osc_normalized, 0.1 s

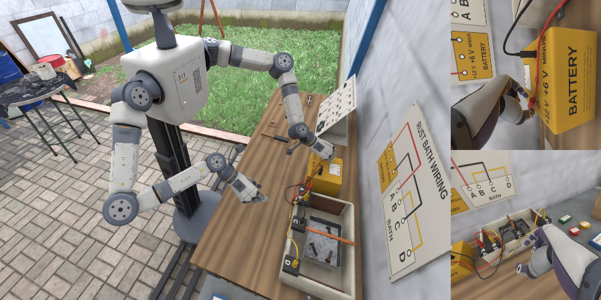R 506 -129 214, 42 55 -72, 79 -61 -1, 30, tips 15 16 124, 15 78 125, 6 43 74, -10 40 66, -21 39 60. L 684 280 119, 36 62 -70, -86 51 0, 15, tips 15 -27 125, 15 -69 126, 6 -44 74, -10 -40 66, -22 -39 60. Base. Camera 647 -582 891, -39 60 -69, 86 50 -5

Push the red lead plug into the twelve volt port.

[0.000, 0.000, 0.000, 0.000, 0.000, 0.000, 0.39, 0.000, 0.000, 0.000, 0.000, 0.000, 0.000, 0.000, 0.000, 0.000, 0.000, 0.000, 0.000, 0.000, 0.000, 0.000, -0.003, 0.002, -0.017, 0.000, 0.000, 0.000, 0.83, 0.000, 0.000, 0.000, 0.000, 0.000, 0.000, 0.000, 0.000, 0.000, 0.000, 0.000, 0.000, 0.000, 0.000, 0.000, 0.000, 0.000, 0.000]
